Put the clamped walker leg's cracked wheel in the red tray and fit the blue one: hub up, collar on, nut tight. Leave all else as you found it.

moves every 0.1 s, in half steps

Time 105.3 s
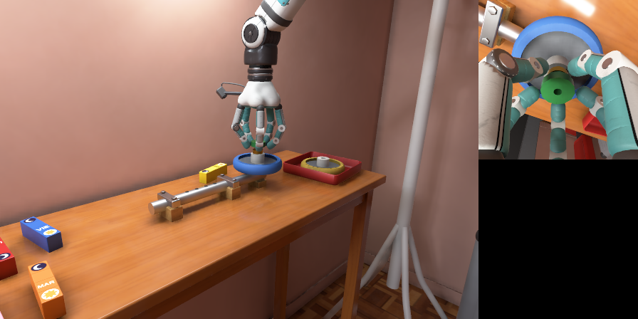C518 R513551450501600500592500539043t500470647i528491646m517524647r483524647l471491647e571421401

R502498499500394500500
R502498499500394500500
R503498500500392500500
R503496500498392501500
R503496500498394501500
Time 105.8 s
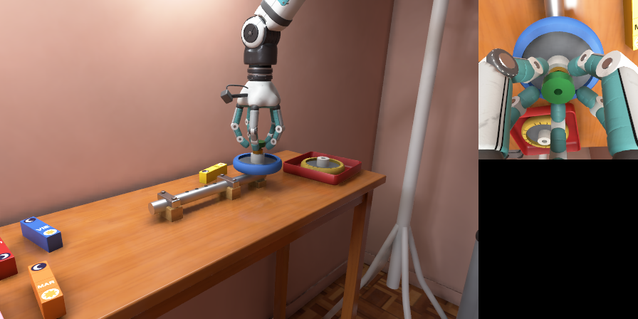C518 R513551450500600500518500598043t500470647i528491646m517524647r483524647l472491647e571421401

R503498500500394500500
R503498500500392500500
R502498499500392500500
R503498500500394500500
R504498499500394500500
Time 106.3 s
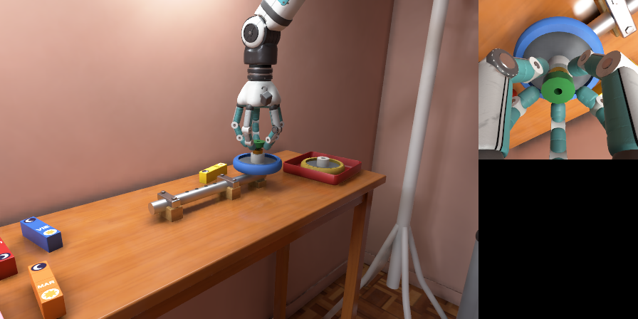C518 R513551450500600500427500569043t500470647i528491646m517524647r483524647l472491647e571421401

R503498500500392500500
R503498500500392500500
R502498499500394500500
R502498499500394500500
R503498500500392500500
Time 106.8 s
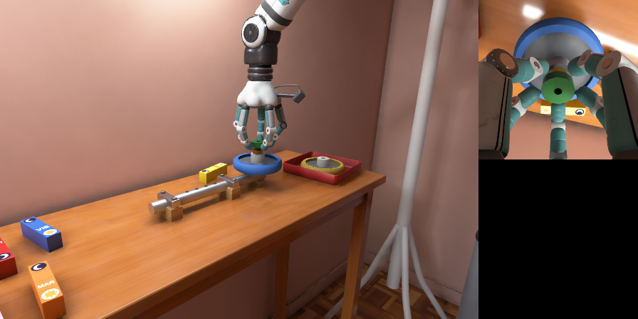C518 R513551450500600500403500477043t500470647i528491646m517524647r483524647l472491647e571420401

R503498500500392500500
R503498500500394500500
R503498500500394500500
R503498500500392500500
R502496499500392500500
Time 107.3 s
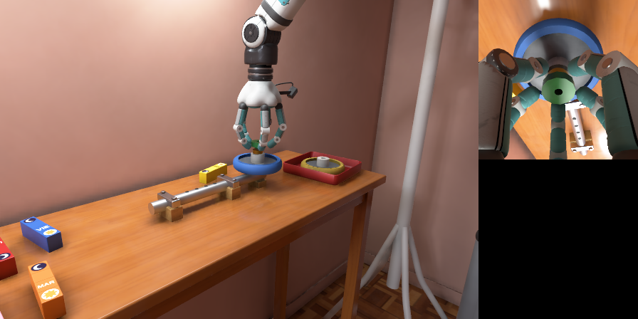C518 R513551450500600500467500406043t500470647i528491646m517524647r483524647l472491647e572421401

R502496499500394500500
R503498500498394501500
R503498500498392501500
R503498500500400500500
R503498500501438502500
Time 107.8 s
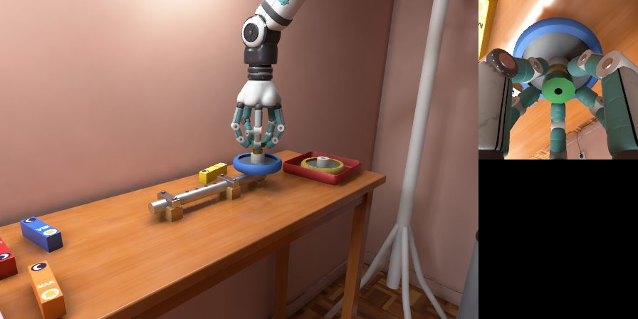C518 R513551450500600500551500414043t500470647i528491646m517524647r483524647l472491647e572421401

R504498499501476502500
R504498499500496500500
R502498499
hold
Rt500502500i499500500m499498500r502498500l502501500
Rt500505500i496501500m497495500r503495500l505502500
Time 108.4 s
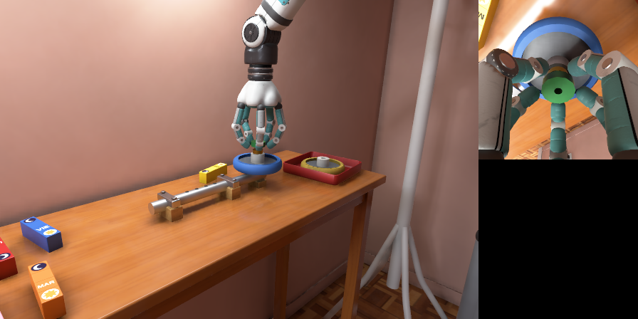C518 R513551450500600500559500419042t500470647i528491646m517524647r483523647l472491647e572420401

Rt500505500r503495500
Rt500505500i495501500m497495500r504495500l505502500
Rt500505500i495501500m497495500r504495500l505502500
Rt500501500i495502500m499499500r501499500l501500500
Rt500502499i499501499m498497498r502497498l503501499
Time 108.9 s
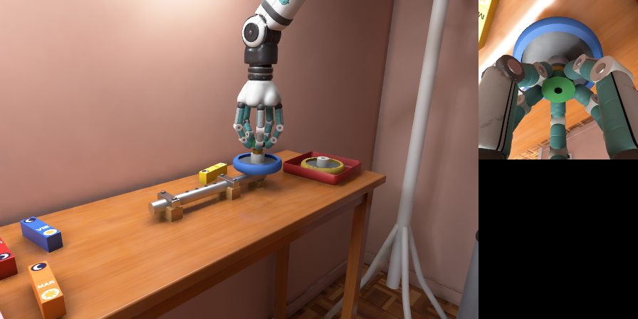C518 R513551450500600500559500419031t500476647i523493647m514519648r486519648l476492647e572420401

Rt500507496i492503495m493491494r507491494l510503495
Rt500512494i485505492m489485491r511485490l517505491
Rt500515493i481506490m487483489r513482488l521507489
R503496500500508500500t500514493l520507489
R503496500500544500500
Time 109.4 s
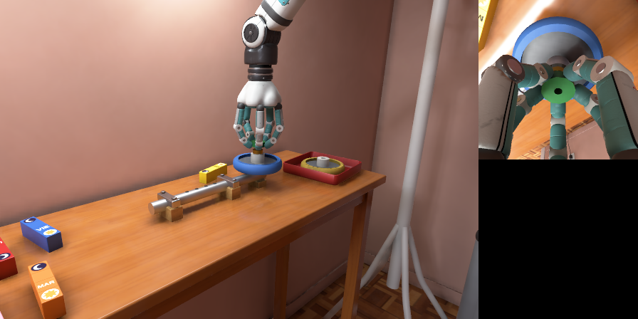C518 R513551450500600500554500416028t500478646i522493646m514518646r487517647l478493646e572421401

R503496500500584500500
R503496500500604500500l519506489
R503496500500606500500
R503496500500606500500
R503496500500608500500
